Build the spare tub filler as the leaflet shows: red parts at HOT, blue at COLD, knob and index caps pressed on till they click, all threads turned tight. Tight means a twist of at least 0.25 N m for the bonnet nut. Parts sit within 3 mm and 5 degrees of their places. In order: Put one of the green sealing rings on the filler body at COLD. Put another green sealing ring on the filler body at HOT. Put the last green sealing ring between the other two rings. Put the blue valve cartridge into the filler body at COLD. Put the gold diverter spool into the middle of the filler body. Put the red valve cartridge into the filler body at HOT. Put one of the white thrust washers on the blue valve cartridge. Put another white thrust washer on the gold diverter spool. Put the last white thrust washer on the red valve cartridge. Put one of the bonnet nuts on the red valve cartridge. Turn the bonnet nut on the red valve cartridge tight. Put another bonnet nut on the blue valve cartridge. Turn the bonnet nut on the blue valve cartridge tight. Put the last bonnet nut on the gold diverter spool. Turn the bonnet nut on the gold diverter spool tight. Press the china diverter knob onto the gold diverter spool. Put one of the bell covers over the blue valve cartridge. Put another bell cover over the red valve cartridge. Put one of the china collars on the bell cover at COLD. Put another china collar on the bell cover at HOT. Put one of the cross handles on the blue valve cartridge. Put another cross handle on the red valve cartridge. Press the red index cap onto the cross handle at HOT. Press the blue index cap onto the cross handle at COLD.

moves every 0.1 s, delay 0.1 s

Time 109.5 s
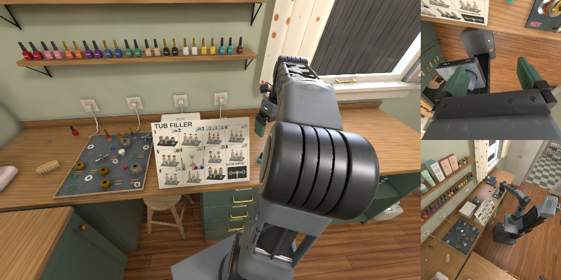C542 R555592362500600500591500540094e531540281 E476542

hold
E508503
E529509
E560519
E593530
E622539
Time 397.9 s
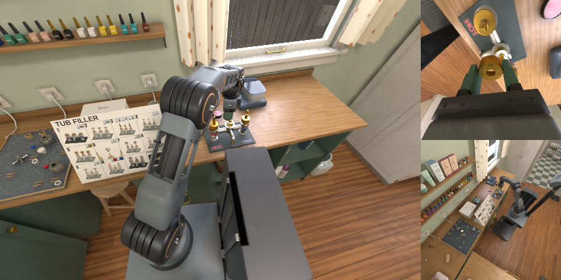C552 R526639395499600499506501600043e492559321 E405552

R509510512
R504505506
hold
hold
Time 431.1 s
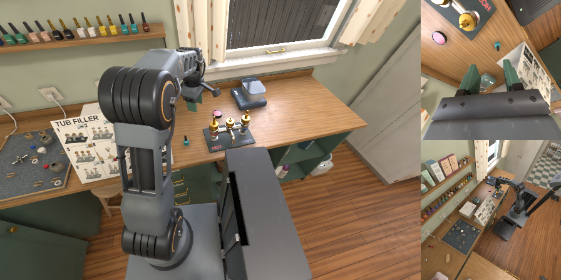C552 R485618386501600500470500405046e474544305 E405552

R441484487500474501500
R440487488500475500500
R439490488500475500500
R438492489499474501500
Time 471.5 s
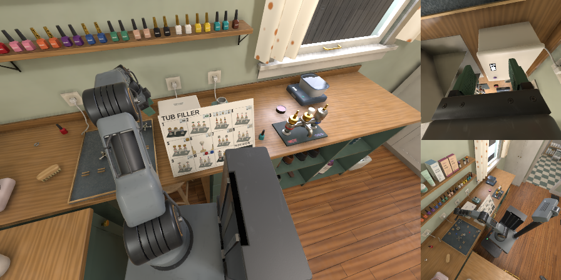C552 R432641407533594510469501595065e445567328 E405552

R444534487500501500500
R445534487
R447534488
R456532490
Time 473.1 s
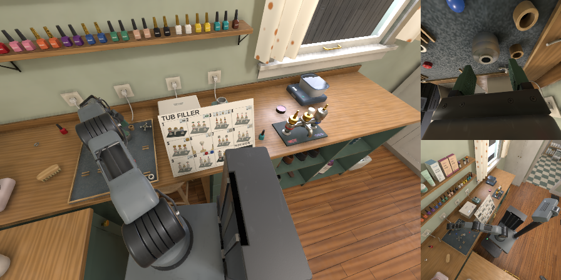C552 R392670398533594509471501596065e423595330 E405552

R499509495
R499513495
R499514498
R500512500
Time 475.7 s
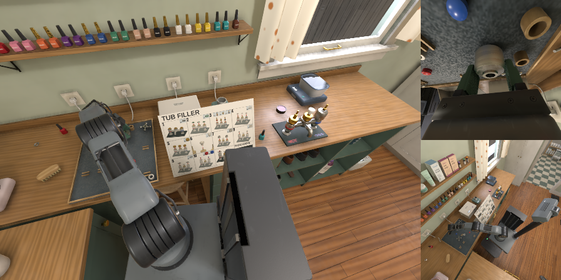C552 R392675397533594509471501596052e423594330 E405552

R541458511500513500500
R545455511500514499500
R546455512500514499500
R547454512500515500500
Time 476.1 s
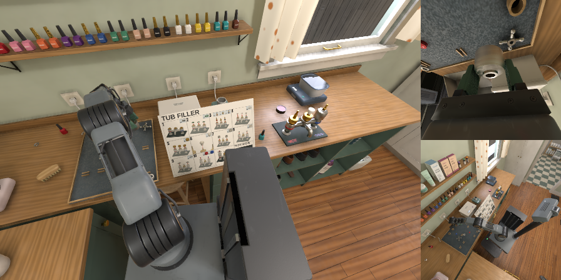C552 R409657401534594503489500599052e433582331 E405552

R547454512500515500500
R547454512500514500500
R548456510500514499500
R550458507499515499500
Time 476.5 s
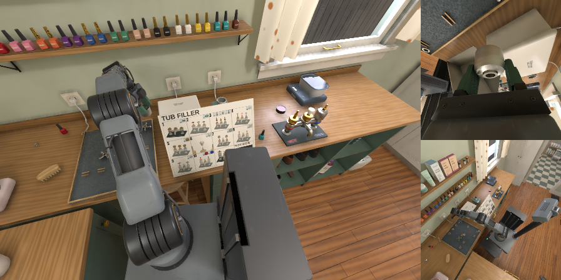C552 R429638407534594496510500599052e444573331 E405552

R552459504499515500500
R553460502500515500500
R554463498500515499500
R554465495500515499500
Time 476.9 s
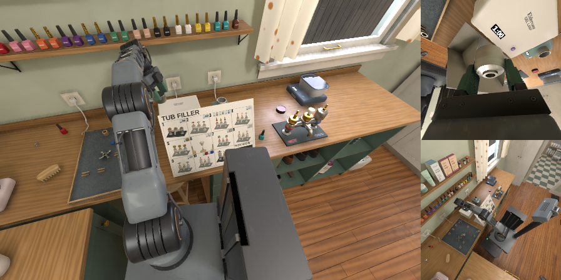C552 R451620408532594488532501595052e454569332 E405552

R555468493500515500500
R554471491500515500500
R547476490500513500500
R538481490500510499500
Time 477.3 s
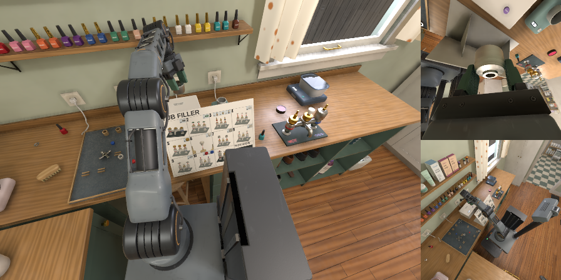C552 R472608406529594482550501587052e465565330 E405552

R526487492500507499500
R516492496500504500500
R508497498
hold
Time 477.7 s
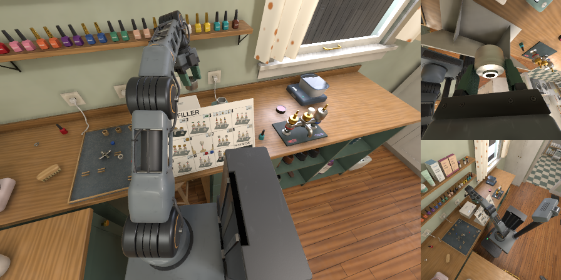C552 R487600402527594479562500579052e471563329 E405552

hold
hold
B497500500
B489500500
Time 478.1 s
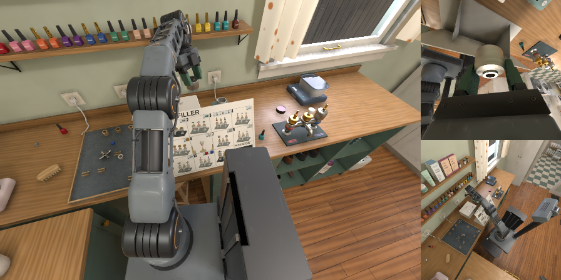C552 R487600402527594478562501579052e471562329 E405552

B476500500
B463500501
B453500501
B445500502
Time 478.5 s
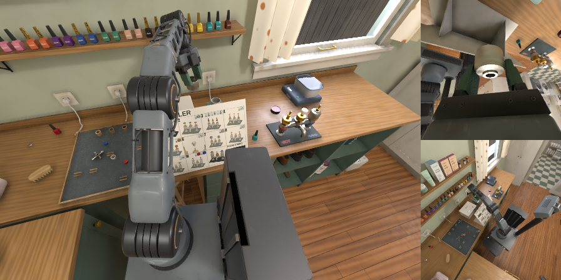C552 R488600402527594478562501579052e469562328 E405552

B439500502
B435500502
B435500502
B437500502
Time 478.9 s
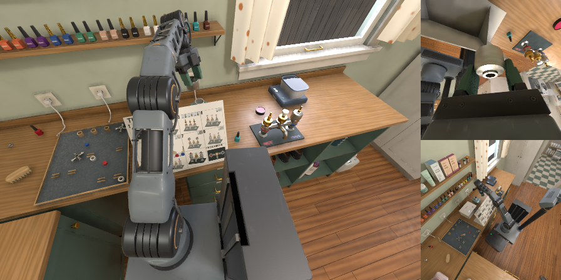C552 R487600402527594478562501579052e467562328 E405552

B443500501
B451500501
B460500501
B472500501
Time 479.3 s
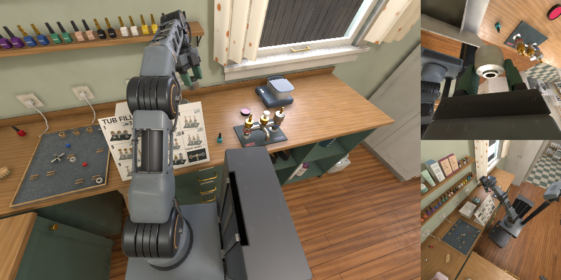C552 R487600402526594478562501579052e469562328 E405552

B484500500
hold
hold
hold
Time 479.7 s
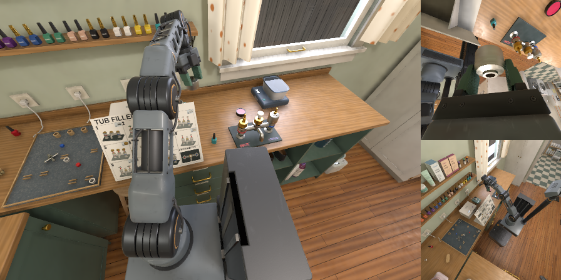C552 R487600402527594478562501579052e471562329 E405552

hold
hold
hold
R507503498500501500500
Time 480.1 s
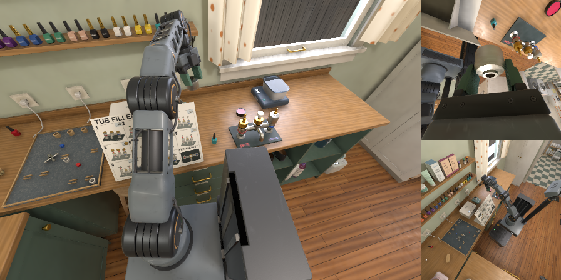C552 R487600402527594478562501579052e471562329 E405552

R517507497500503500500
R529512494500504500500
R538517492500505500500
R546522490500506500500
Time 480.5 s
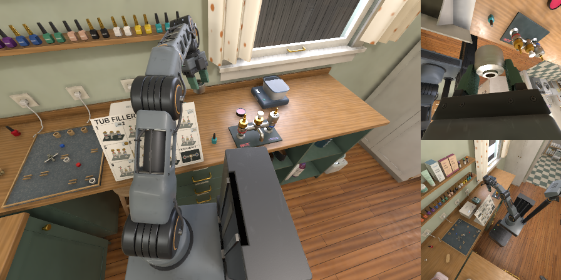C552 R496604400526594477565501576052e474562328 E405552

R550526489500506500500
R550529489500505500500
R549530488500504500500
R547529488500504499500
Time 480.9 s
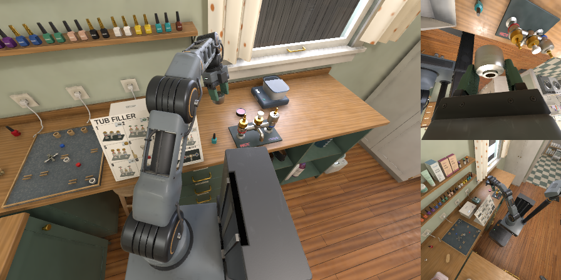C552 R517616395523594475571501570052e483561326 E405552

R545528489500505499500
R538524491500505500500
R530519492500504500500
R520513495500503499500
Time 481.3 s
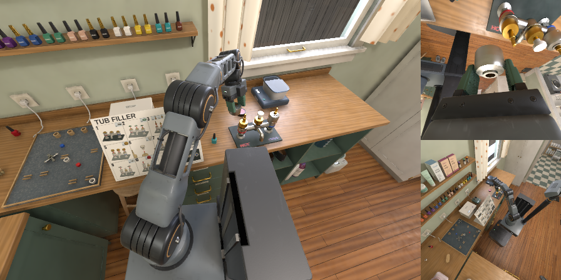C552 R535627391521594473576502565052e491565327 E405552

R513508497500502499500
R506504499
R502501499
hold
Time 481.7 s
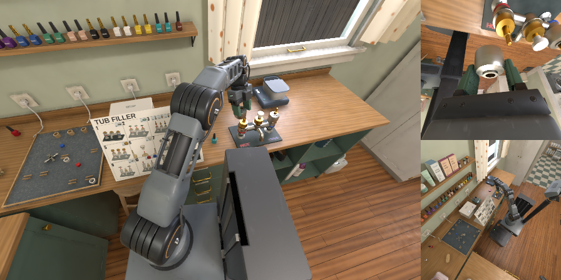C552 R540630389521594473577501563052e495567327 E405552

hold
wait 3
R505502505
R511504510
R516507513
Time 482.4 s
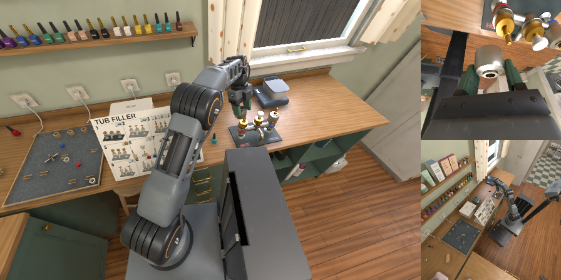C552 R540630390521594473577501563052e495568328 E405552

R516508514
R513512511
R508516507
R504519503
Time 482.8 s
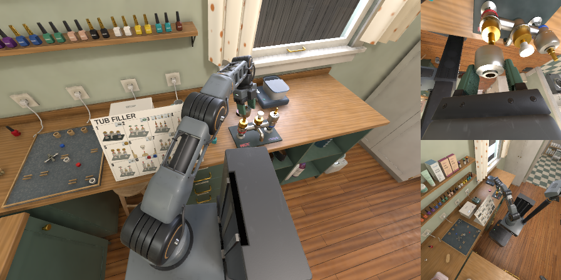C552 R547634395521594473577501563052e499579333 E405552

R501521501
R500523500
R500520500500498500500
R500514500500491500500
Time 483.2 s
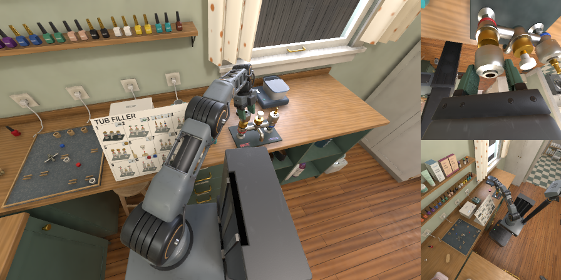C552 R548643396521594473577501563052e500583335 E405552

R501509501501482501500
R501506501501478500500
R501505501500478500500
R500504502500482500500
